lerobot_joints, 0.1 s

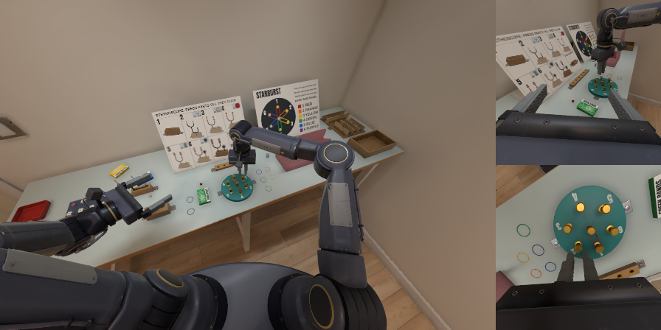R joints 1 70 57 69 111 -86 -121, 541 20 72, -1 0 -100, 1 100 0, 15. L joints 58 3 2 131 73 71 25, 367 300 204, 77 -59 -24, -63 -77 -12, 110. Torso joints 511. Base. Camera 51 1 672, 66 0 -75, -1 -100 0
{"right_j1.pos": 0.9, "right_j2.pos": 70.1, "right_j3.pos": 57.1, "right_j4.pos": 69.2, "right_j5.pos": 111.4, "right_j6.pos": -86.3, "right_j7.pos": -120.9, "right_grip.pos": 14, "left_j1.pos": 58.4, "left_j2.pos": 2.7, "left_j3.pos": 2.1, "left_j4.pos": 131.2, "left_j5.pos": 72.6, "left_j6.pos": 71.4, "left_j7.pos": 24.6, "left_grip.pos": 100, "t1.pos": 510.9, "forward.pos": 0.0, "left.pos": 0.0, "turn_left.pos": 0.0}

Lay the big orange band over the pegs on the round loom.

{"right_j1.pos": 2.4, "right_j2.pos": 69.0, "right_j3.pos": 54.9, "right_j4.pos": 66.8, "right_j5.pos": 112.8, "right_j6.pos": -85.5, "right_j7.pos": -106.2, "right_grip.pos": 14, "left_j1.pos": 58.4, "left_j2.pos": 2.7, "left_j3.pos": 2.1, "left_j4.pos": 131.2, "left_j5.pos": 72.6, "left_j6.pos": 71.4, "left_j7.pos": 24.6, "left_grip.pos": 100, "t1.pos": 510.9, "forward.pos": 0.1, "left.pos": 0.0, "turn_left.pos": 0.0}
